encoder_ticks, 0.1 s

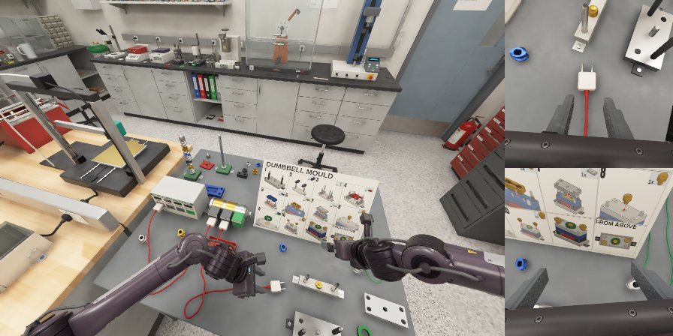R joints 37 92 -79 133 -21 -43 -70, 385 -329 151, 54 -7 -84, -13 -99 0, 110. L joints 24 28 -58 103 -62 -31 -148, 324 -57 76, -4 -55 -84, -100 8 0, 39. Torso joints 880. Base. Camera 137 -10 757, 73 -7 -68, -10 -100 0
2467,3100,1153,3557,1811,1564,1254,110,2316,2366,1389,3219,1344,1699,367,39,880,0,0,2048

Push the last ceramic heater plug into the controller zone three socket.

2467,3100,1153,3556,1811,1565,1254,110,2313,2361,1386,3213,1355,1696,364,39,880,0,0,2048
